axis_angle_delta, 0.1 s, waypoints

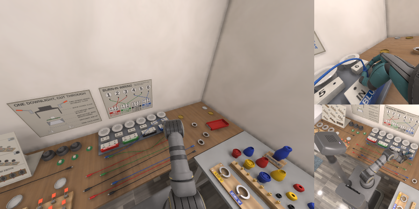R 634 -236 50, 80 27 -54, 35 -94 5, 0, tips 17 30 90, 16 49 92, 5 38 52. Base. Camera 20 121 756, 75 -34 -57, -42 -91 0

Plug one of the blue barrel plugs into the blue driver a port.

position: -0.1 0.0 0.0; rotation: 0.42 0.91 0.05 0.7; gripper: 0.0; thumb: 0.0 -0.1 0.0; index: 0.0 0.1 0.0; middle: 0.0 0.0 0.1
base: 0.0 -0.1 0.0
